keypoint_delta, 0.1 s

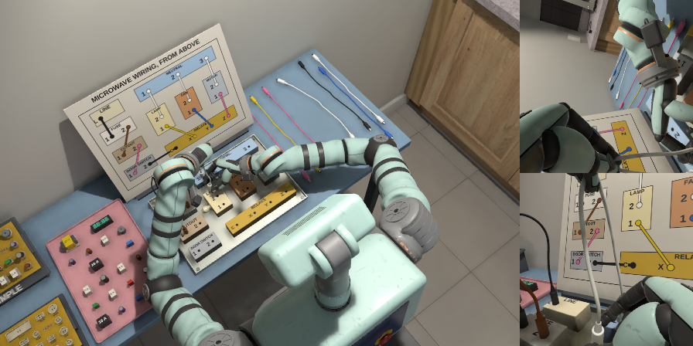R -220 1228 629, -63 59 -49, -67 -11 73, 12, tips 13 22 105, 13 56 106, 6 37 62. L -225 1090 638, -29 87 41, -68 12 -73, 0, tips 8 -38 105, 14 -41 105, 5 -38 53. Base. Camera 1289, -6 88 47, 100 6 0

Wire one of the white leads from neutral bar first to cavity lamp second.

R502499500503501497496500503t500500500i500500500m500500500 L500500500t506485495i503513494m500500500
